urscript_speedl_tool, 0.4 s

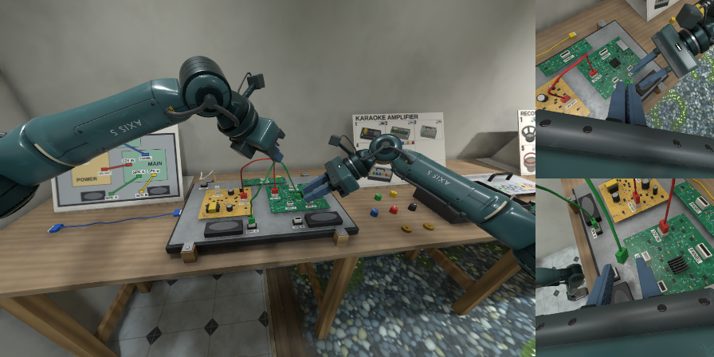R 113 287 407, -76 64 7, 10 0 100, 33. L 19 164 380, 50 70 50, 71 -1 -71, 2. Base. Camera 412, 0 51 86, 100 0 0

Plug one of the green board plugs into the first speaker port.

speedl(in_tool([-0.027, 0.016, -0.031, -0.06, -0.01, 0.05]), a=5) # right
rq_move(179) # right
speedl(in_tool([-0.003, 0.024, 0.021, -0.22, 0.00, 0.22]), a=5) # left
rq_move(254) # left
set_base([0.000, 0.000, 0.000])
